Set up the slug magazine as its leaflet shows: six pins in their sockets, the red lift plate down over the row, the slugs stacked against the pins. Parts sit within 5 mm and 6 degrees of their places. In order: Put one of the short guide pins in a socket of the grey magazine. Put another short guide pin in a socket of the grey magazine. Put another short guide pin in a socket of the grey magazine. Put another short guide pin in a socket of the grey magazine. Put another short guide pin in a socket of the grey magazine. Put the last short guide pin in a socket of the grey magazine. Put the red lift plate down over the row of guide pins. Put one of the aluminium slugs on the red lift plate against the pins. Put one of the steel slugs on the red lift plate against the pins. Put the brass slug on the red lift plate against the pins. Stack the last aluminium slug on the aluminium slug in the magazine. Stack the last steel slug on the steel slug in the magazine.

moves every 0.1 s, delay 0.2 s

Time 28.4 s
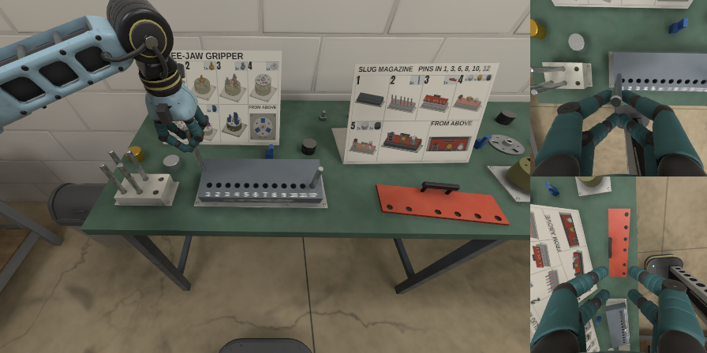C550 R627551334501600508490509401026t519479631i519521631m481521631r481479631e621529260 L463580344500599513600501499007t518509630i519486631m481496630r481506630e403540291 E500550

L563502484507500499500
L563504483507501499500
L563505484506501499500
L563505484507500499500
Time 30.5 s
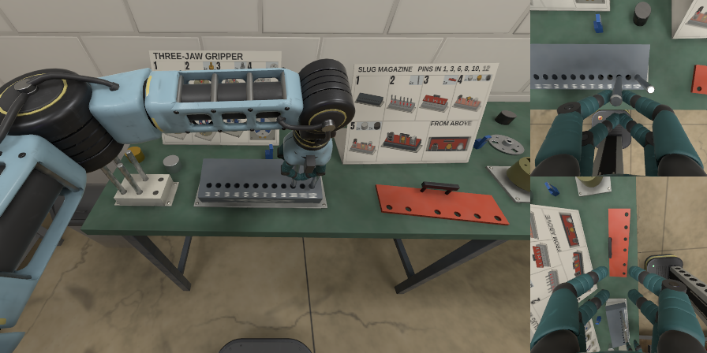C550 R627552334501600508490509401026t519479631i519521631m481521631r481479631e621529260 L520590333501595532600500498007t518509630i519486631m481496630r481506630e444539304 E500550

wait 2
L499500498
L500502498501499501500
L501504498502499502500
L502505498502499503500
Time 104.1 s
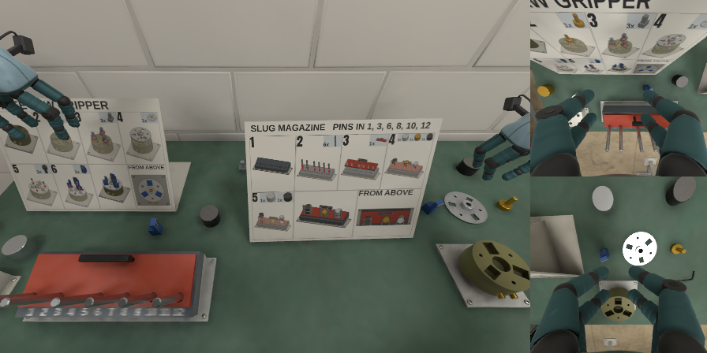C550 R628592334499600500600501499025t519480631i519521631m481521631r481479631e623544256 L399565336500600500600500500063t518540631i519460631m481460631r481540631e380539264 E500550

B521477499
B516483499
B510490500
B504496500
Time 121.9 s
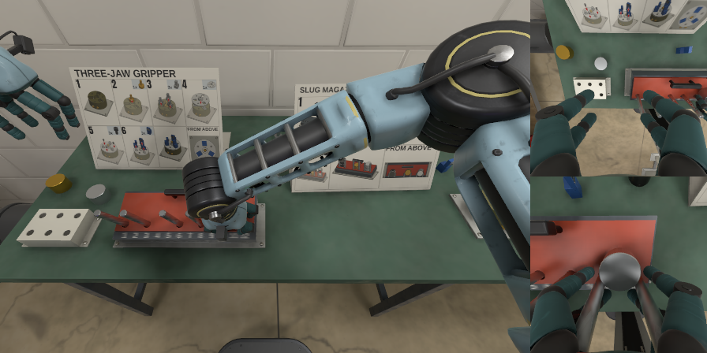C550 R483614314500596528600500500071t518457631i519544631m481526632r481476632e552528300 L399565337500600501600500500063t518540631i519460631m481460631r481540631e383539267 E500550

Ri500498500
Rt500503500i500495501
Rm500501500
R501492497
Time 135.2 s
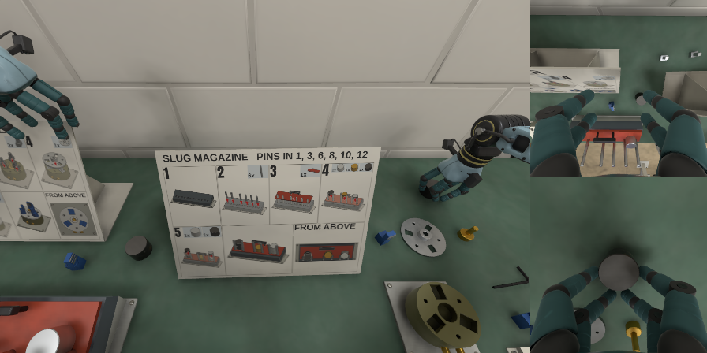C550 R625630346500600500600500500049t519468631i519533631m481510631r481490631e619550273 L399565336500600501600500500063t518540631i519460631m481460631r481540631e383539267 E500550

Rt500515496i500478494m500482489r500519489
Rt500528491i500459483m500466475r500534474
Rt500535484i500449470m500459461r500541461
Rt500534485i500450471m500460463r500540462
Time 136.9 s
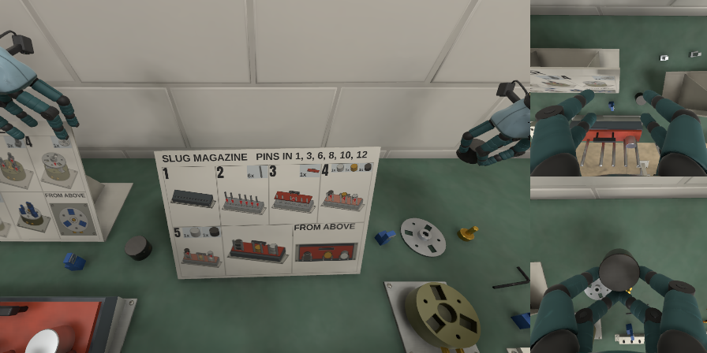C550 R623586342500599512600500500043t518472630i519530631m481505630r481496630e625542260 L399565336500600500600500500063t518540631i519460631m481460631r481540631e382539267 E500550

R495432487508500500500
R495437488508499500500
R495446489507499500500
R496459492505500500500
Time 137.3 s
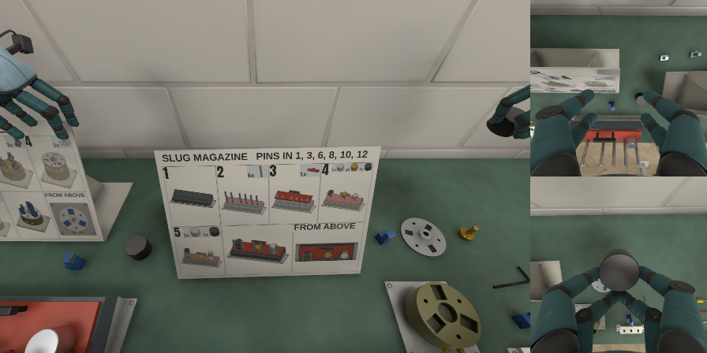C550 R622563338500598522600500499043t518472630i519530631m481505630r481496630e626539255 L399565336500600500600500500063t518540631i519460631m481460631r481540631e382539267 E500550

R497473494503500500500
R498484497502500500500
hold
hold
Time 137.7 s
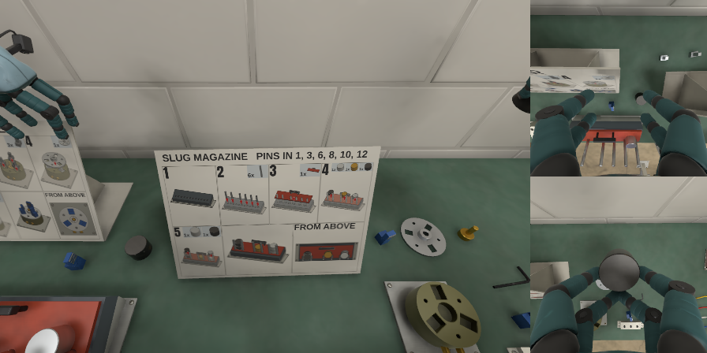C550 R621550336500596527600500500043t518472630i519530631m481505630r481496630e625536255 L399565337500600501600500500063t518540631i519460631m481460631r481540631e382539267 E500550

hold
hold
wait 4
R498498497 B499502500
B497506500
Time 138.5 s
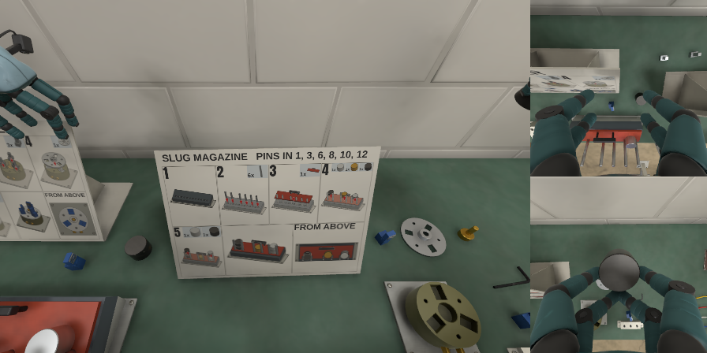C550 R621550336500596527600500500043t518472630i519530631m481505630r481496630e625536255 L399565336500600501600500500063t518540631i519460631m481460631r481540631e382539267 E500550

R498497497501500500500 B494513500
B490521500
B486528500
B483534500
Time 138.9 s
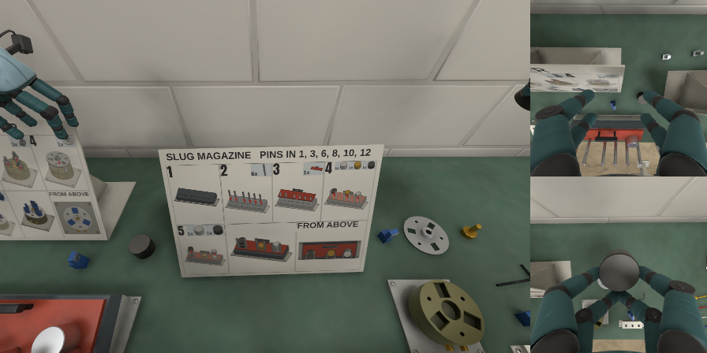C550 R620550336500596527600500500043t518472630i519530631m481505630r481496630e625536255 L398564336499600500600501500063t518540631i519460631m481460631r481540631e382539267 E500550

B480540499
B477545499
B475550500
B473555500
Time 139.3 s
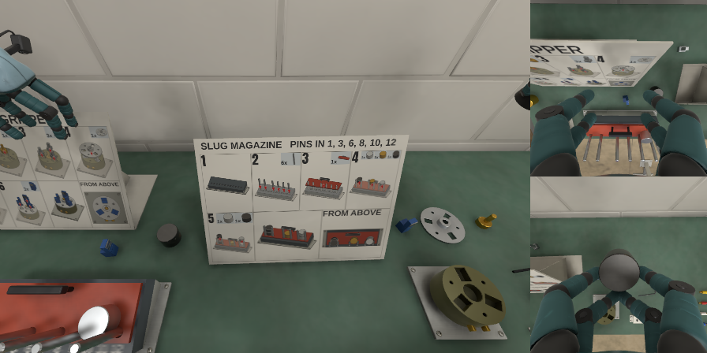C550 R620550336500596528600500500043t518472630i519530631m481505630r481496630e627536256 L398565336500600501600500500063t518540631i519460631m481460631r481540631e384539267 E500550

B472558499
B470561499
B469563500
B468564500
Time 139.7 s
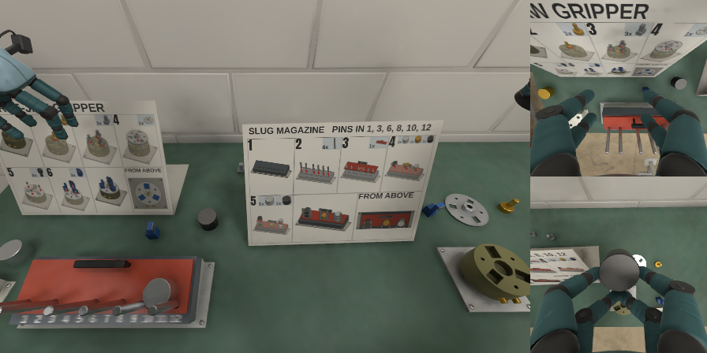C550 R621550336500596528600500500043t518472630i519530631m481505630r481496630e628536256 L398565336500600501600500500063t518540631i519460631m481460631r481540631e385539268 E500550

B468565500
B468564499
B469563499
B470561500
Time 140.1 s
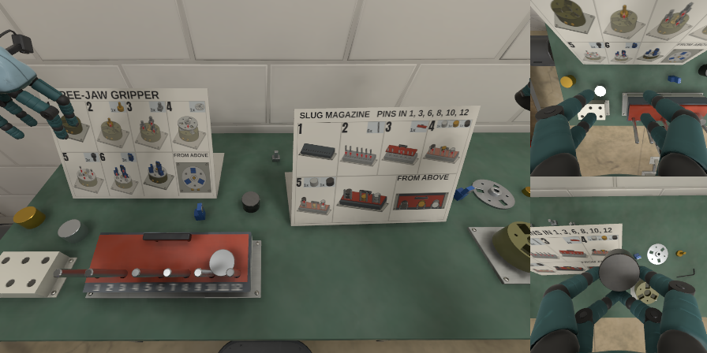C550 R621550336500596528600500500043t518472630i519530631m481505630r481496630e629536257 L399565336500600501600500500063t518540631i519460631m481460631r481540631e386539269 E500550

B471558500
B473555500
B475551499
B477546499
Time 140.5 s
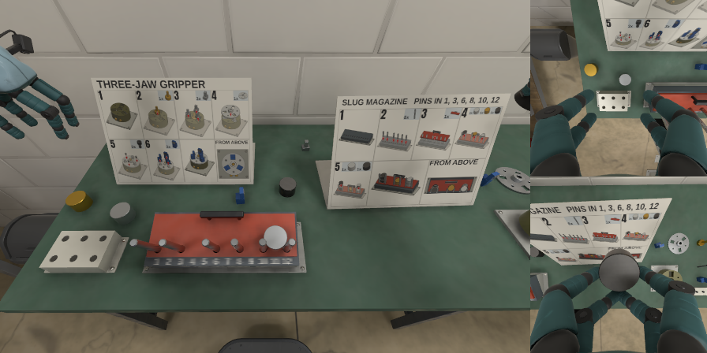C550 R621549336500596528600500500043t518472630i519530631m481505630r481496630e629536257 L399565337500600501600500500063t518540631i519460631m481460631r481540631e386539269 E500550

B480540500
B483534500
B487527500
B490521500
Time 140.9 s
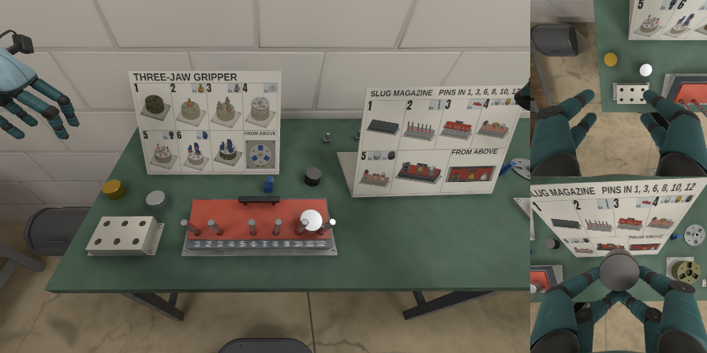C550 R621549336500596528600500500043t518472630i519530631m481505630r481496630e628536256 L399565337500600501600500500063t518540631i519460631m481460631r481540631e385539268 E500550

B493514500
B496507500
hold
hold
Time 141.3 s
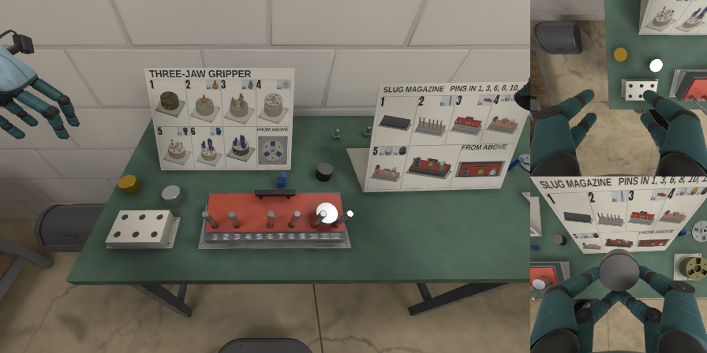C550 R621549336500596528600500500043t518472630i519530631m481505630r481496630e626536255 L399565337500600501600500500063t518540631i519460631m481460631r481540631e384539268 E500550

hold
hold
hold
L498513501
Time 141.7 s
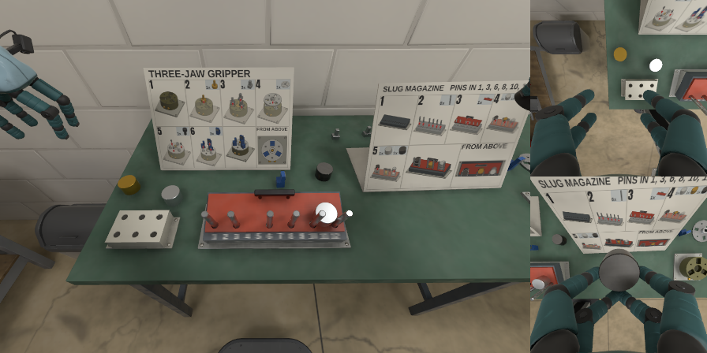C550 R621550336500596528600500500043t518472630i519530631m481505630r481496630e625536255 L398565337500600500600500500063t518540631i519460631m481460631r481540631e382539267 E500550

L500528506
L501545512
L501556516
L501563517
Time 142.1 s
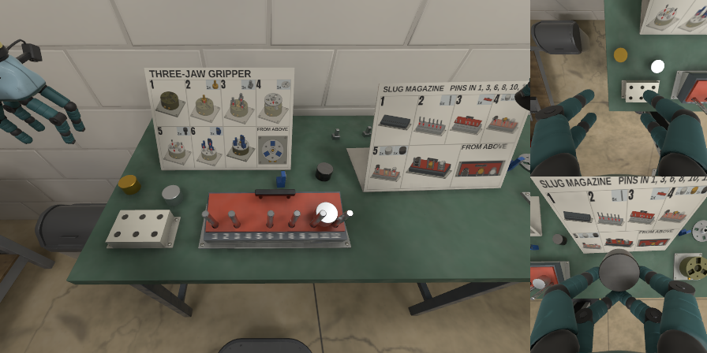C550 R621550336500596528600500500043t518472630i519530631m481505630r481496630e625536255 L399570338500600500600500500063t518540631i519460631m481460631r481540631e382540267 E500550

L501565517
L501566517
L501564516501499500500
L500557511
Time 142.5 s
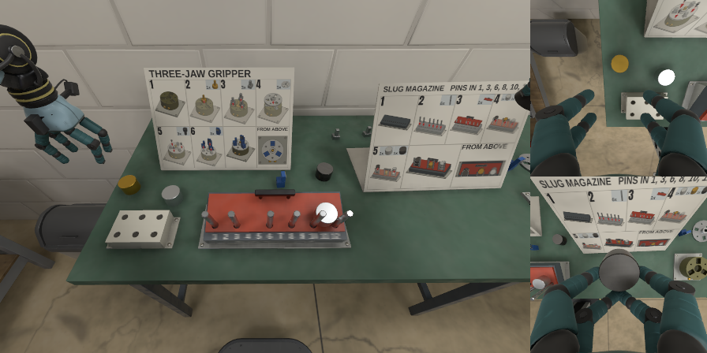C550 R621550336500596528600500500043t518472630i519530631m481505630r481496630e625536255 L399591344500600500600500500063t518540631i519460631m481460631r481540631e383546269 E500550

Rt500533486i500449469 L500545507
L499530502
L500517500
hold
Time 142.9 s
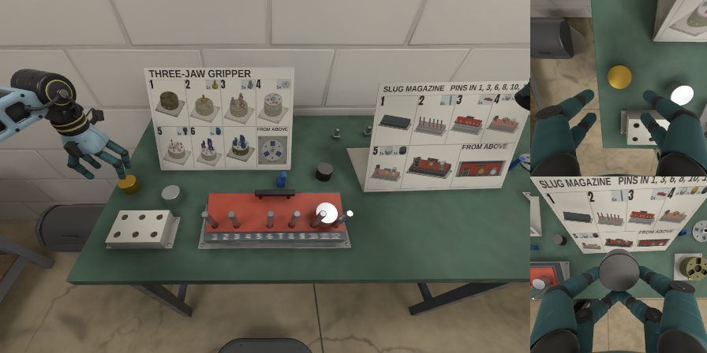C550 R621550336500596528600500500043t518472630i519530631m481505630r481496630e625536255 L400610348500600499600500501063t518540631i519460631m481460631r481540631e385551273 E500550

hold
hold
hold
L499511499500500499500e502501504
L499521499e503504505
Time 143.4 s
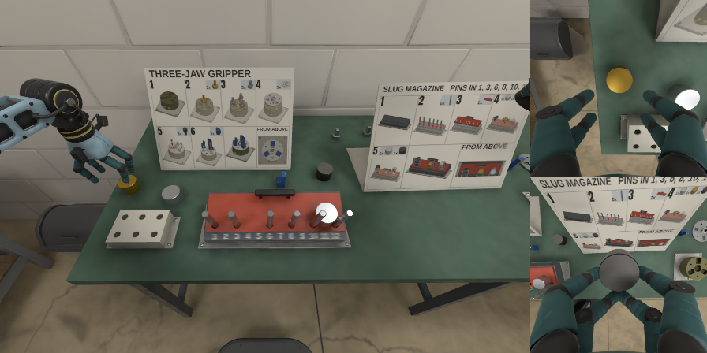C550 R621550336500596528600500500043t518472630i519530631m481505630r481496630e625536255 L400613349500600500600500501063t518540631i519460631m481460631r481540631e385552273 E500550

L500530499e504507506
L500532499e504509506
L500529499
L500524498
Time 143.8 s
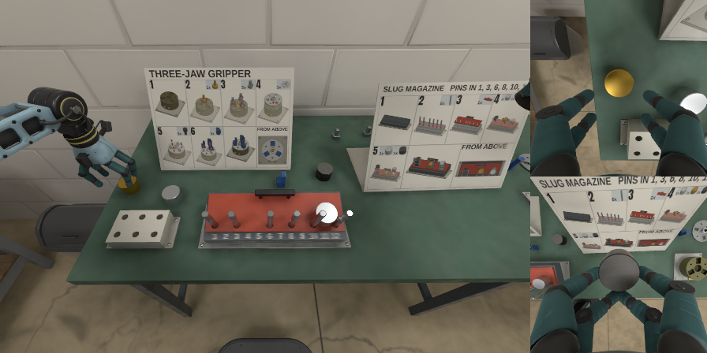C550 R621550336500596528600500500043t518472630i519530631m481505630r481496630e625536255 L400619349500600500600500501063t518540631i519460631m481460631r481540631e385554274 E500550

L499516498
L499511498
hold
hold
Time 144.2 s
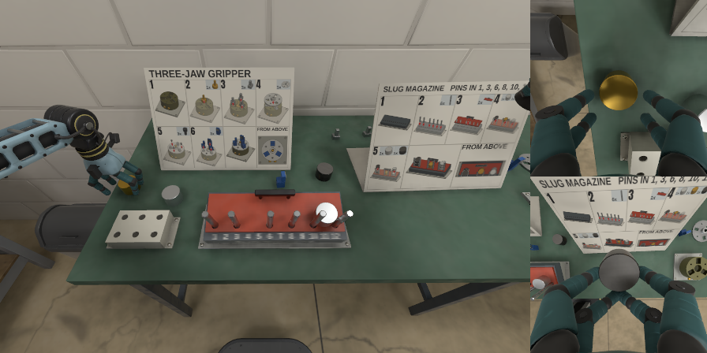C550 R621550336500596528600500500043t518472630i519530631m481505630r481496630e625536255 L400628349500600500600500501063t518540631i519460631m481460631r481540631e386556275 E500550

hold
L499500499
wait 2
Lt500495500i500505500m500505500r500495500
hold
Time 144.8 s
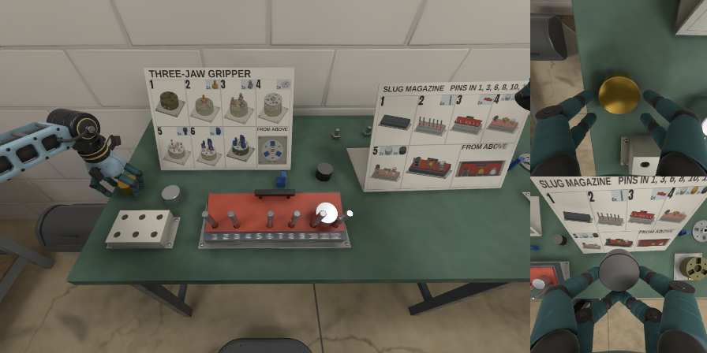C550 R621550336500596528600500500043t518472630i519530631m481505630r481496630e625536255 L400629349500600500600500501063t518540631i519460631m481460631r481540631e386557275 E500550

Lt500495500i500505500m500505500r500495500
Lt500495500i500505500m500505500r500495500
Lt500495500i500505500m500505500r500495500
Lt500495500i500505500m500505500r500495500
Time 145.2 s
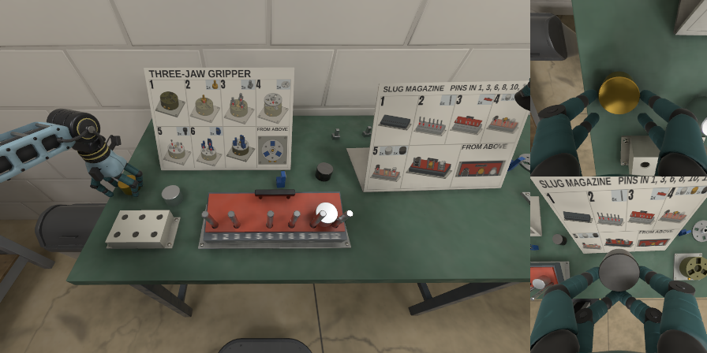C550 R621550336500596528600500500043t518472630i519530631m481505630r481496630e625536255 L400629349500600500600500501053t518534631i519465631m481465631r481535631e386557275 E500550

Lt501500500i500505500m500505500r500495500
Lt500501500i500501500m500505500r500495500
Lm500505500r500495500
Lm500505500r500495500
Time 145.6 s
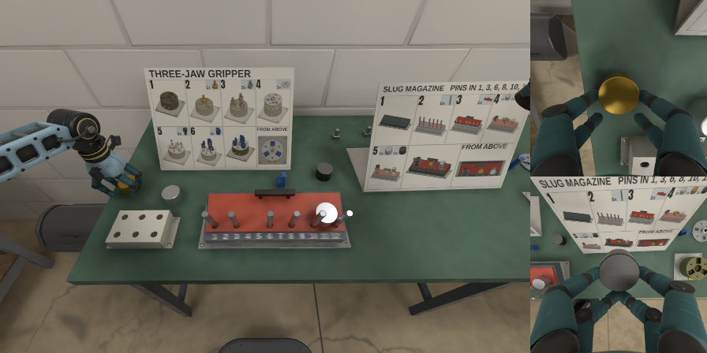C550 R621550336500596528600500500043t518472630i519530631m481505630r481496630e625536255 L400629349500600500600500501047t519532631i519468631m481470631r481530631e386557275 E500550

Lm500505500r500495500
Lm500505500r500494500
Lm500505500r500495500
Lm500505500r500495500
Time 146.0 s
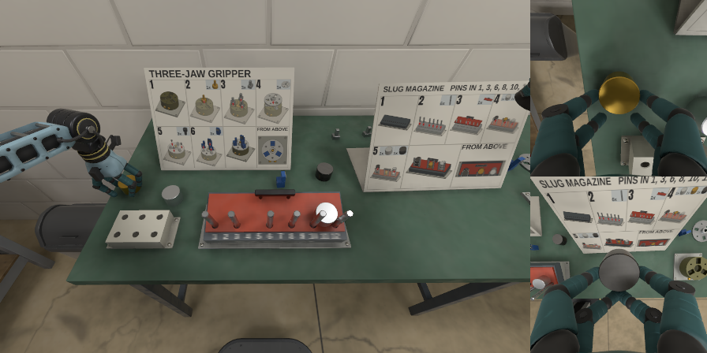C550 R621550336500596528600500500043t518472630i519530631m481505630r481496630e625536255 L400629349500600500600500501048t518533631i519468631m481476631r481524631e386557275 E500550

Lm500505500r500495500
Lm500505500r500495500
Lm500505500r500495500
Lm500505500r500495500
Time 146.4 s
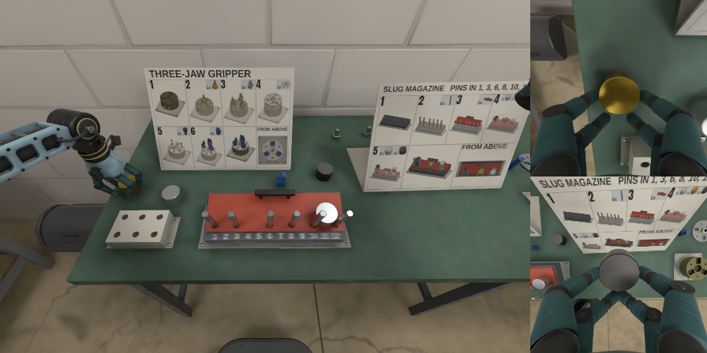C550 R621550336500596528600500500043t518472630i519530631m481505630r481496630e625536255 L400629349500600500600500501048t518533631i519468631m481481631r481518631e386557275 E500550

Lm500505500r500495500
Lm500505500r500495500
Lm500505500r500495500
Ri499449468 Lm500505500r500495500
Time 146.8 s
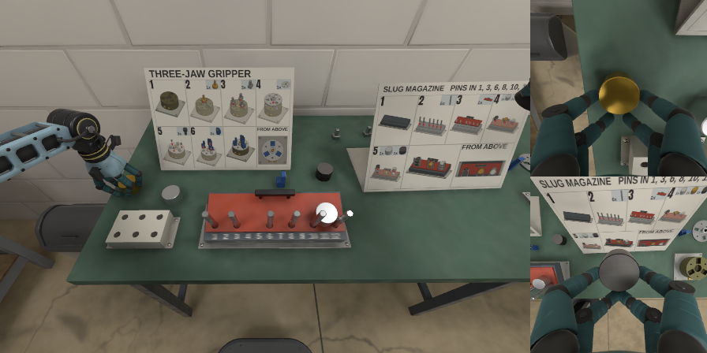C550 R621550336500596528600500500043t518472630i519530631m481505630r481496630e625536255 L400629349500600500600500501048t518533631i519468631m481487631r481513631e386557275 E500550

Lm500505500r500495500
Lm500505500r500495500
Lt500493499i500511498m500509496r500491496
Lt500479494i500531489m500526483r500474482
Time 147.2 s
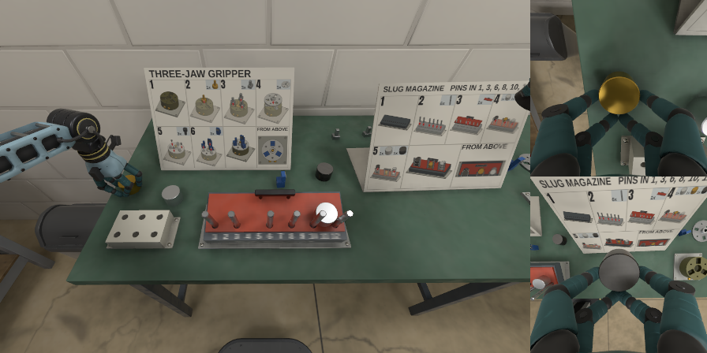C550 R621550336500596528600500500043t518472630i519530631m481505630r481496630e625536255 L400629349500600500600500501048t518533631i519468631m481492631r481507631e386557275 E500550

Lt500467487i500547476m500538467r500461466
Lt500465485i500550471m500540462r500459461
L499492499t500465485i500551470m500541462r500459461
L499478499
L500462498
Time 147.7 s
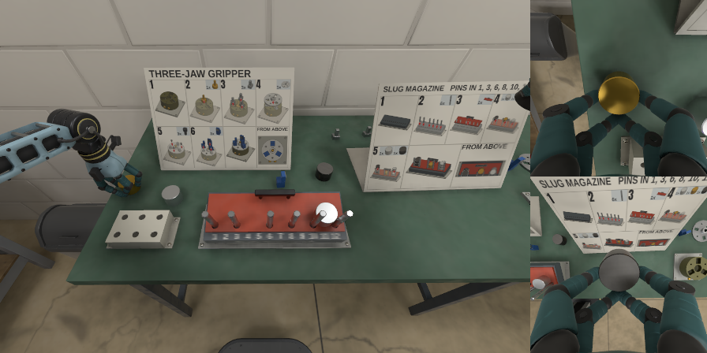C550 R621550336500596528600500500043t518472630i519530631m481505630r481496630e625536255 L400630349500600500600500501042t518529630i519471631m481495630r481504630e386557275 E500550

L502449497
L513445492501500500500
L529450486502500500500
L544458481503500500500
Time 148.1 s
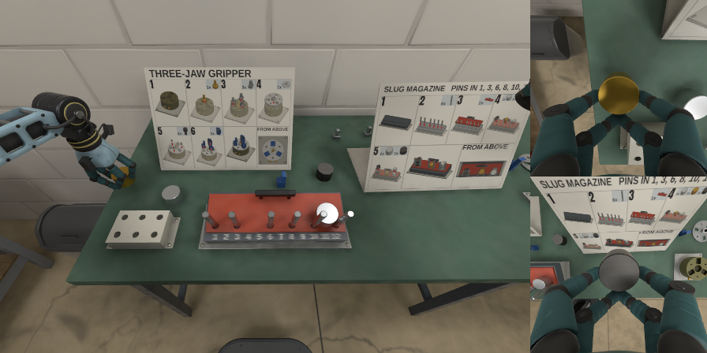C550 R621550336500596528600500500043t518472630i519530631m481505630r481496630e625536254 L401618348500600500600500501042t518529630i519471631m481495630r481504630e386554273 E500550

L554466477504500499500
Rt500533487i499449468 L559469475504500499500
Ri499449468 L561471473504500499500e501491501
Ri499449468 L561472473505500500500e504489506
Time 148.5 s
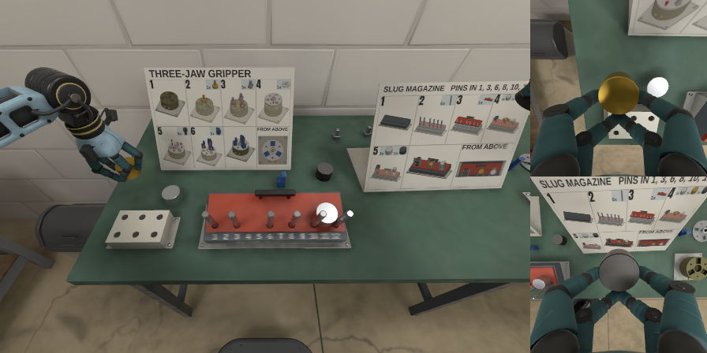C550 R621550336500596528600500500043t518472630i519530631m481505630r481496630e625536254 L415604343500600504600500501042t518529630i519471631m481495630r481504630e383550270 E500550

Ri499449468 L561472473505500499500e507488510
Ri499449468 L561473473504500499500
Ri499449468 L561474472504500499500
Ri499449468 L562476472504500500500
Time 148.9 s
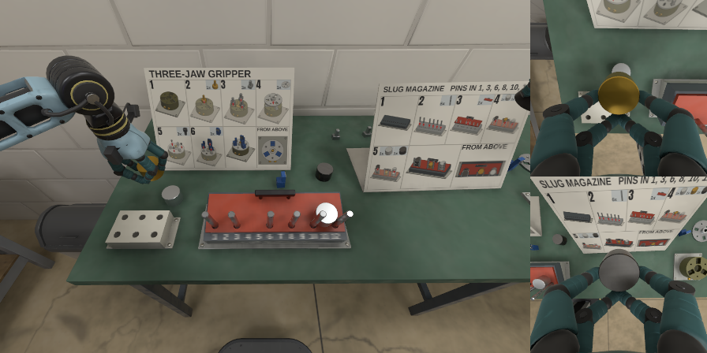C550 R621550336500596528600500500043t518472630i519530631m481505630r481496630e625536255 L436596334500600509600500501042t518529630i519471631m481495630r481504630e384547272 E500550

Ri499449468 L562478472505500500500
Ri498449468 L563481472505501499500
Ri498449468 L563484472505501499500e533483530
Ri498449468 L564485471505500499500
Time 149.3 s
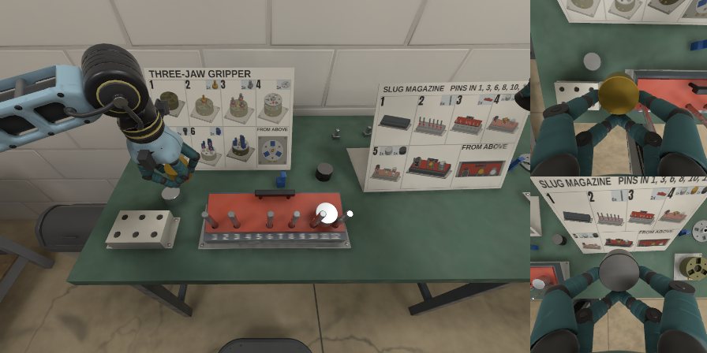C550 R621550336500596528600500500043t518472630i519530631m481505630r481496630e625536255 L457588326499599514600500501042t518529630i519471631m481495630r481504630e390543279 E500550

Ri498449468 L564487471505500499500
Ri498449468 L564487471505500499500
Ri498449468 L563488471505500499500
Ri498449468 L563488471505500499500
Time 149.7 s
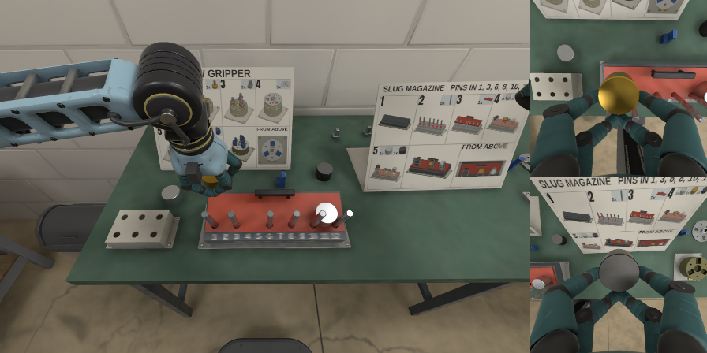C550 R621550336500596528600500500043t518472630i519530631m481505630r481496630e625536255 L479584317499598520600500501042t518529630i519471631m481495630r481504630e402537290 E500550

Ri498449468 L563489471505500499500
Ri498449468 L556494476505500499500
Ri498449468 L543504483
Ri498449468 L527511491
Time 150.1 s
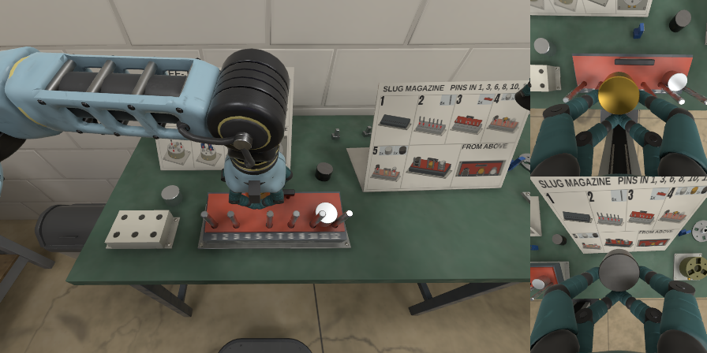C550 R621550336500596528600500500043t518472630i519530631m481505630r481496630e625536255 L501581308499597525600501501042t518529630i519471631m481495630r481504630e422532298 E500550

Ri498449468 L512511496
Rt501533487i498449468 L503507499
Ri498449468 L499502499501501499500
Ri498449468
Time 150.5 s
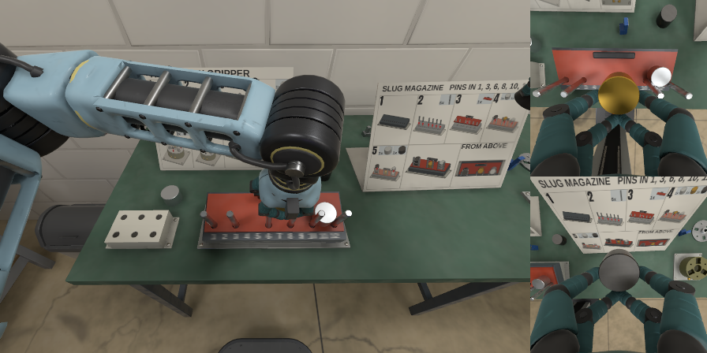C550 R620550336500596528600500500043t518472630i519530631m481505630r481496630e624536255 L510584306499596526600500501042t518529630i519471631m481495630r481504630e434531301 E500550

Ri498449468
Ri498449468
Ri498449468
Ri498449468
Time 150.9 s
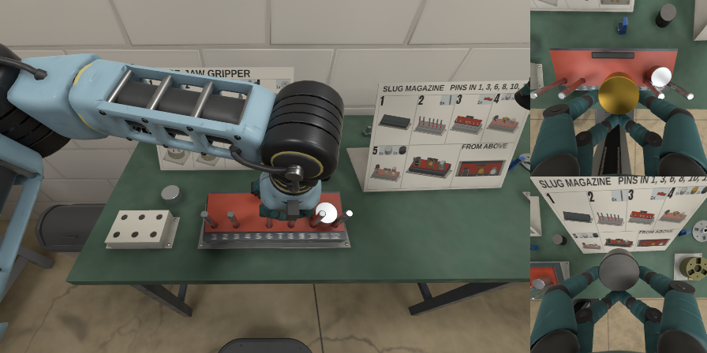C550 R620550336500596528600500500043t519472630i519530631m481505630r481496630e624536255 L510585306500596527600500500042t518529630i519471631m481495630r481504630e434532301 E500550

Ri498449468
Ri498449468 Li499551469
Ri498449468 L497497498
Ri498449468
Ri498449468
Ri498449467 L498498498
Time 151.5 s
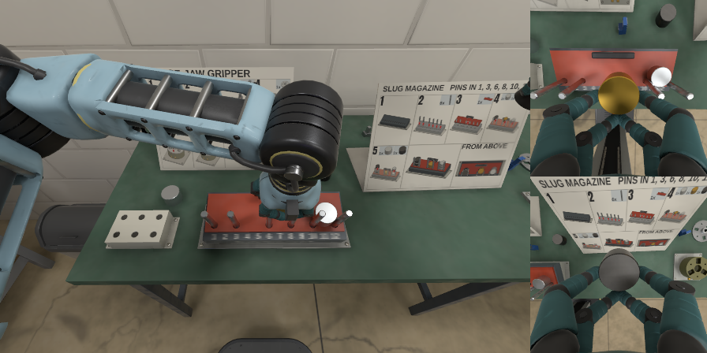C550 R620550336500596528600500500043t519472630i519530631m481505630r481496630e624536255 L510585306500596527600500500042t518529630i519471631m481495630r481504630e434532301 E500550

Ri498449467
Ri498449467
Ri499449468 L499499498
Ri499449468 L500505499501499500500
Ri499449468 L501512500502499500500
Ri499449468 L501521503
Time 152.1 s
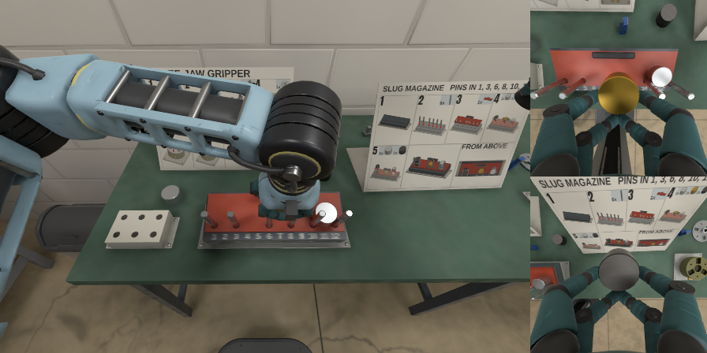C550 R620550336500596528600500500043t519471630i519530631m481505630r481496630e624536255 L510585306500596527600500501042t518529630i519471631m481495630r481504630e433532301 E500550

Ri499449468 L500528506
L499532508
L498534508
L498534508
